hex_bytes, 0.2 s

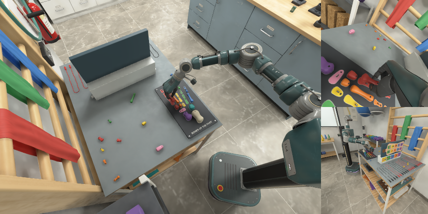R 46 837 536, 1 100 -6, -85 -3 -53, 3, tips 15 35 124, 15 61 126, 7 45 63, -10 43 56, -22 42 51. Base. Camera 1692, -2 88 48, 100 2 0

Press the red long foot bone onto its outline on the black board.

7FC7F987A8067E8815FFF800800800800800800800800800800800800800800800800800800
